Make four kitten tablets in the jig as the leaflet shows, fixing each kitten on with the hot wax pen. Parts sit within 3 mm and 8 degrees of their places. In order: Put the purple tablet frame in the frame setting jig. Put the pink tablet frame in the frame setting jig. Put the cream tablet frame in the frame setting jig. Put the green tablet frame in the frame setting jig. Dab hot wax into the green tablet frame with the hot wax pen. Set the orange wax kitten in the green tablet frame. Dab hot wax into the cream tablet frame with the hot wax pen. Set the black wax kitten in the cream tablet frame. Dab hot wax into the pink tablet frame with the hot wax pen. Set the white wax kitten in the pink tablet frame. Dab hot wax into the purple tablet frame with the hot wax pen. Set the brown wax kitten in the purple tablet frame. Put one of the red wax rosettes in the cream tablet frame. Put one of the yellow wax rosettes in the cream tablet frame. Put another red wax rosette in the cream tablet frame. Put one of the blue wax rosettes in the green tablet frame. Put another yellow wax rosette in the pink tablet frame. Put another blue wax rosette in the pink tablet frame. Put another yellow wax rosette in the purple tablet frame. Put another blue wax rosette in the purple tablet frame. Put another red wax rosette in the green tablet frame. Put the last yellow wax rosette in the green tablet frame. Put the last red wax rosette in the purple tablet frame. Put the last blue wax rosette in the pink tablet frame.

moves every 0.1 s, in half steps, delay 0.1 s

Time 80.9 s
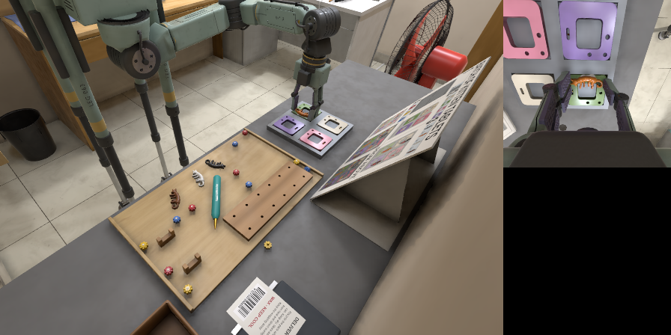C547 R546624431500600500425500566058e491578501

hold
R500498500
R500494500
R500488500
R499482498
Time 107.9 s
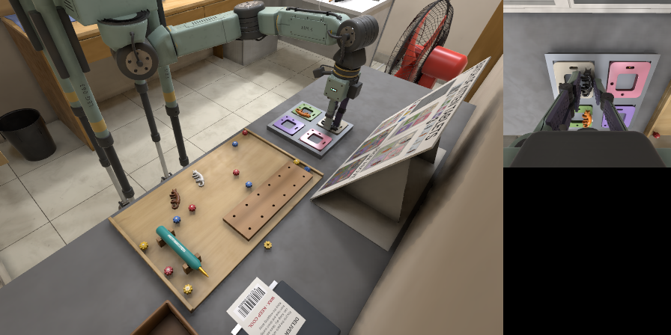C547 R564623414500600500433500426022e504578480

hold
R500502500500500500510
R500502500500500500508
hold
hold
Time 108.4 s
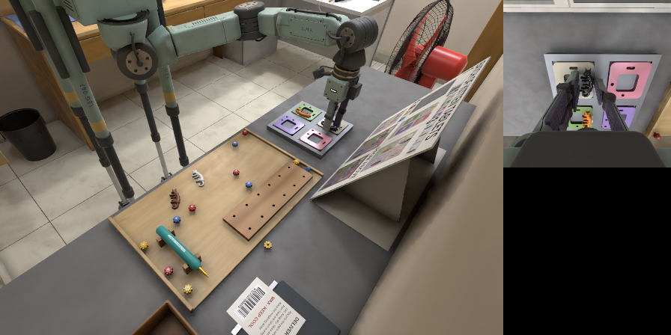C547 R564623414500600500433500426029e504579480

hold
R500496500
R500492500
R500486500
R499482498
R490480489e498484496
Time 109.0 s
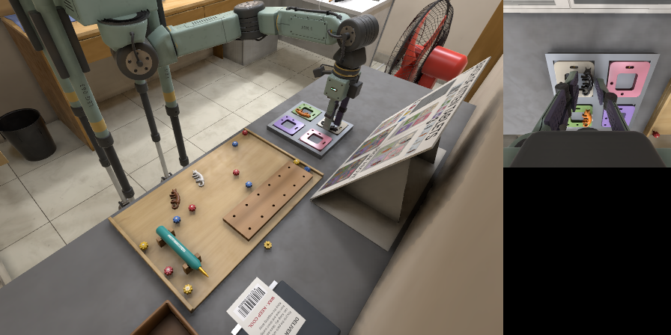C547 R564622414500600500433500426030e504578480

R479480479500500500497e498482496
R461482459e502486490
R445484440e504490485
R432484426e507488477
R427482422e509486472
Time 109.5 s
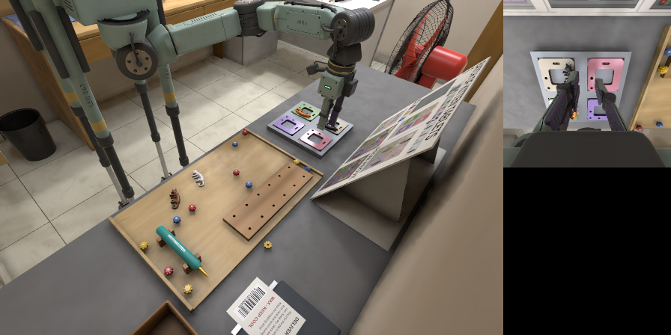C547 R556617406500600500433500426027e504574478

R424484419e511488466
R422488415e512488459
R423490417e511486453
R423490417e511486448
R424490419e511488444
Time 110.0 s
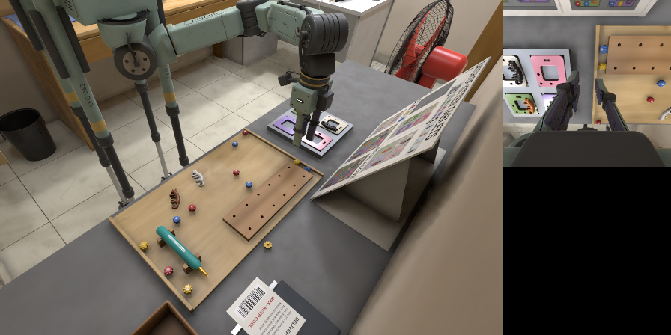C547 R535613384501600500433501426027e507570468

R424492419e509490440
R423496417e508490437
R420498416e506490429
R420500416e502488426
R423504417e499490423
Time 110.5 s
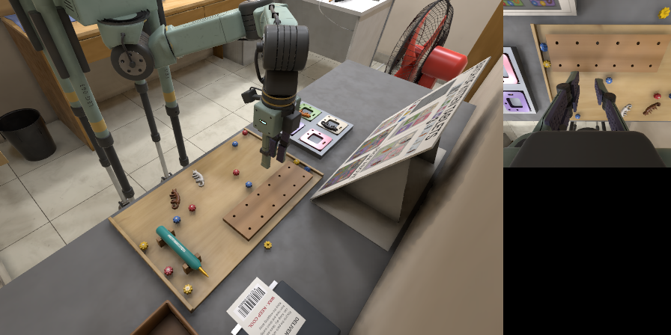C547 R515611362500600501433501426027e509567450

R425506416e496494422
R423506417e493496415
R420508416e487498413
R423510417e483500413
R423510417e478502411
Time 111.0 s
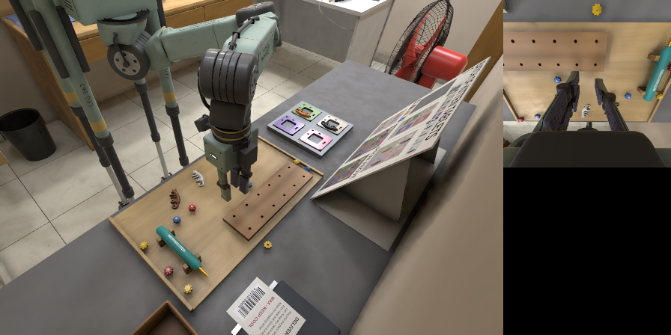C547 R494613340500600501433501426027e508565428

R425510421498498501500e473500415
R429512425e470502419
R437512433e470504428
R454510451e476504449
R472508469
